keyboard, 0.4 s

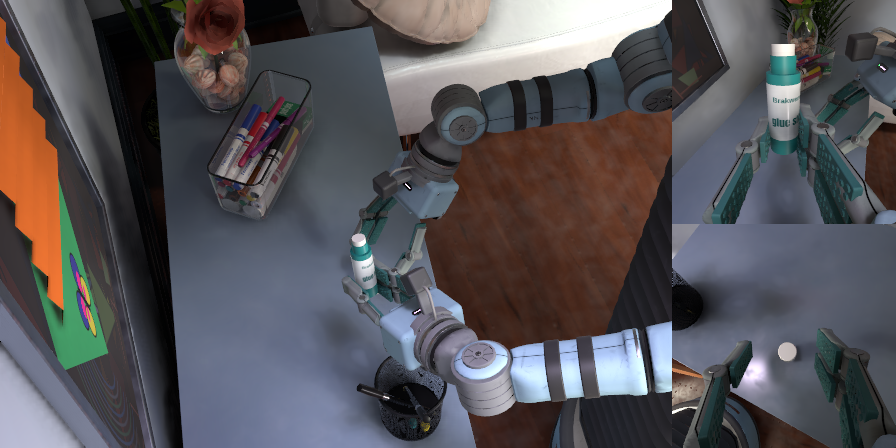R -13 1147 695, -44 82 -36, -58 4 82, 63. L -34 1038 587, -54 40 74, 83 11 55, 23. Camera 1894, -6 84 54, 100 7 0

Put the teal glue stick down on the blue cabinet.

R> d4 r94 s18 k8 e2 l2 L> x23
